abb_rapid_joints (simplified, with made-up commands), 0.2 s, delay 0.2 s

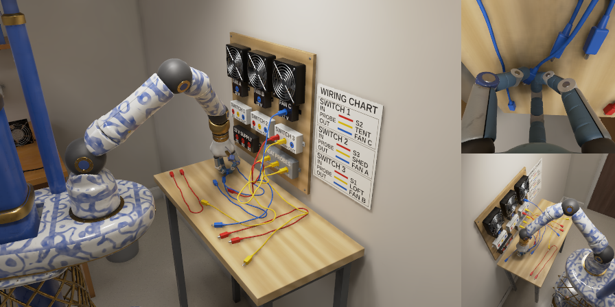R joints 5 49 40 100 -40 37 -102, 518 234 17, 8 15 -99, -92 40 -1, 5, tips 0 -22 145, 2 1 146, -7 1 148. Torso joints 507. Base. Camera 179 -1123 771, 23 87 -44, 96 -28 -4
MoveAbsJ [4.8,49.1,39.9,100.2,-40.0,37.0,-102.3], v10, fine, tool0;
g_MoveTo 4.9;
Set_thumb [0.0,-22.1,145.2];
Set_index [2.4,0.8,145.8];
Set_middle [-6.7,0.8,148.0];
Set_torso [507.5];
Set_base [0.0,0.0,0.0];

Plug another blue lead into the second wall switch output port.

MoveAbsJ [4.9,49.2,40.0,100.1,-40.1,37.0,-102.5], v10, fine, tool0;
g_MoveTo 23.2;
Set_thumb [0.0,-45.4,143.6];
Set_index [7.4,3.8,146.8];
Set_middle [-6.7,3.8,147.0];
